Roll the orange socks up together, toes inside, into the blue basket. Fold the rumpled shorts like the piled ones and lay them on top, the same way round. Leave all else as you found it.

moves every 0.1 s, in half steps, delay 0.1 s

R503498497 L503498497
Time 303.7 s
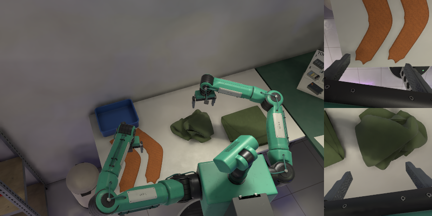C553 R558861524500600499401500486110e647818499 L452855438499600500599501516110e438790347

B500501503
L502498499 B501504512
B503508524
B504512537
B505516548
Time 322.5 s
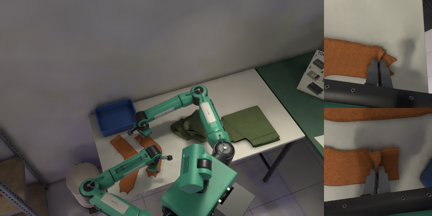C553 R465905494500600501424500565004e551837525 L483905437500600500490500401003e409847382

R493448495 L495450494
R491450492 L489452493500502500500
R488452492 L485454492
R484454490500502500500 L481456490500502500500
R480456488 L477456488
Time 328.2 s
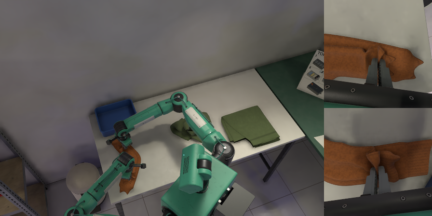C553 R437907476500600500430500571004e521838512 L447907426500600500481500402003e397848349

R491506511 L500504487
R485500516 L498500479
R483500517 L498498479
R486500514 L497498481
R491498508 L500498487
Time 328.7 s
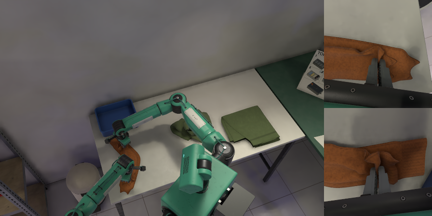C553 R433909480500600500430500571004e519839511 L446908422500600500481500402003e396849344

R495496504
hold
hold
hold
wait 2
R489502512500500500540 L497502481500500500540
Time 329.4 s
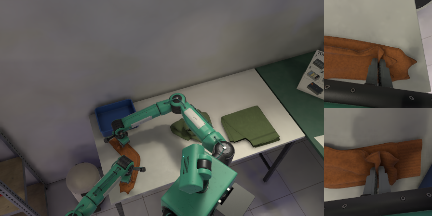C553 R433908480500600500430500571004e519839511 L446908421500600500481500402003e396849344

R480504522500500500540 L493504467500500500540
R481504521500500500540 L494504468500500500538
R489500512501500502522 L499502480
R497500505
hold
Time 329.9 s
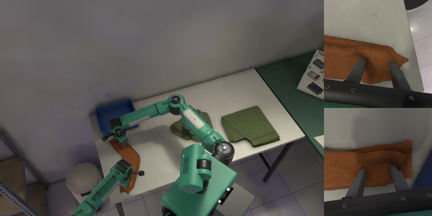C553 R429909484500600500430500571049e517840509 L445909416500600500481500402049e396849337

hold
hold
L502490499
L502484499
hold
hold
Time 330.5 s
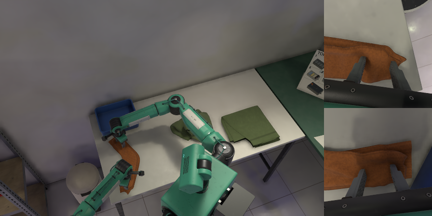C553 R429909484500600500430500571049e517840509 L445907415500600500481500402049e396848337

hold
L499496493501500502495
L496496485503500500500
L492496481503500500495
L493498482
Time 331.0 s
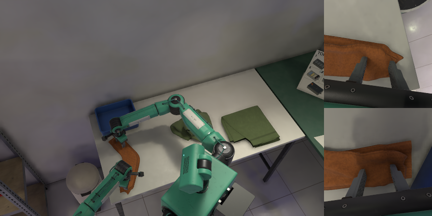C553 R429909484500600500430500571049e517840509 L443907413500600501481501402039e396848334

L494500484504502499495
L497502487
L498508491503500500497e501498489
L500512497
L501510502500500500500
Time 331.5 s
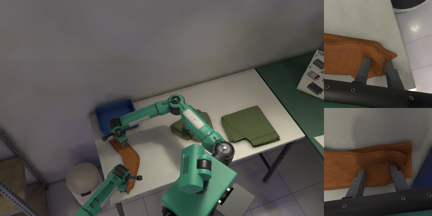C553 R429909484500600500430500571049e517840509 L442908410500600504480504402031e396848329

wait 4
L502500499
L502502499
hold
L503502500
hold
hold
hold
L502502499500500500495
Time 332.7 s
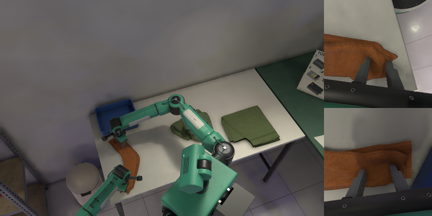C553 R429909484500600500430500571049e517840509 L442909411500600504480504402031e396848329

L503502503
L502502506500500500495
L504502507
L504502507500500500495
L504502507
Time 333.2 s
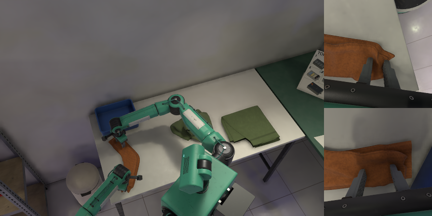C553 R429909484500600500430500571049e517840509 L442909412500600504480504402017e396849330

L502502506500500500495
L502504506
L504504505500500500497
L504502505
L504502502498500501497
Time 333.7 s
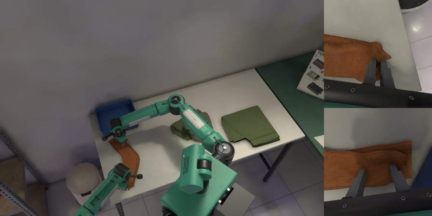C553 R429909484500600500430500571049e517840509 L443909413501600504480504402009e396849332

hold
L502504499
hold
L502504499500500500497
hold
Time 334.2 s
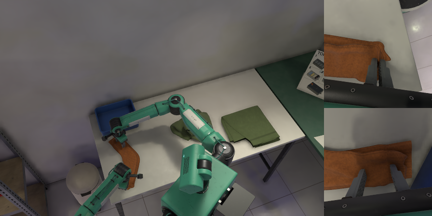C553 R429909484500600500430500571049e517840509 L443909414500600504480504402004e396849332

hold
R500486500 L503498500494500500505
R501470502 L503494500487498500500
R503454500 L503488500480498504500
R504446499 L504482502475500505500
R506440500 L504482505473500505500
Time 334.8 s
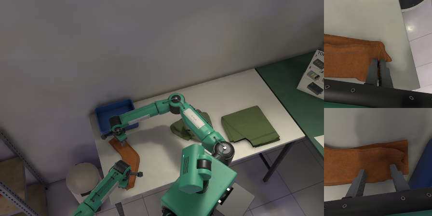C553 R429903484500600500430500571049e518836510 L443908414499600494481494402004e396847340

R513440502 L502486506473500505500
R532446507499502498500 L504490507474500506500
R552450511 L505492506477500507500
R564456517500502500500 L504494507480500504500e510486549
R570460517500502500500 L504494507483500504500e510474546
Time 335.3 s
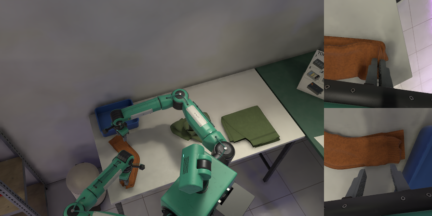C553 R436889486500600500430500572049e526829515 L443905415495596471481471406004e398843354

R572468517 L502494506483500504500e511474543
R574472519500502500500 L502494506483500504500e511478541
R575474518500504500500 L502496506483500504500e511480541
R575478518e537498513 L502496506483500504500e515478542
R576478519499502498500e569492520 L502496506484500503500e515478542
